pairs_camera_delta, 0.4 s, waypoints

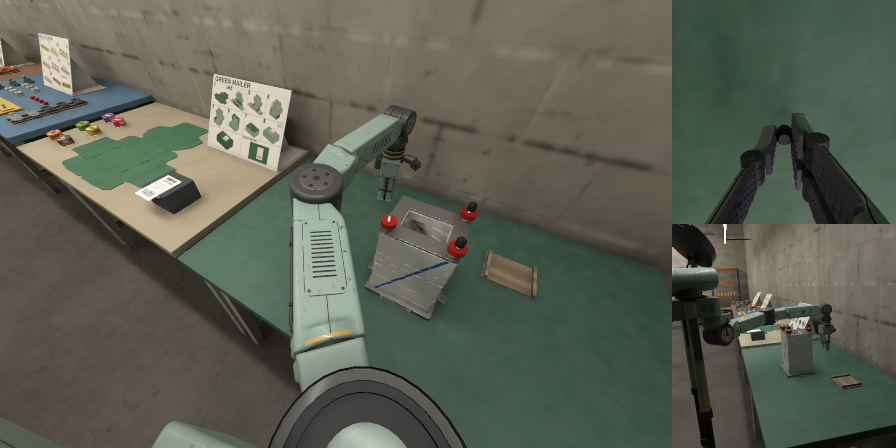R 166 -101 816, 0 69 72, -28 69 -67, 14. Base. Camera 571, 0 -70 -71

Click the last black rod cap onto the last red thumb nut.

position x=-23 y=-23 z=-164 rotation rx=-0.4 ry=+0.0 rz=+0.0 grip=-14 | base forward=+0 left=+0 turn_left=+0.0
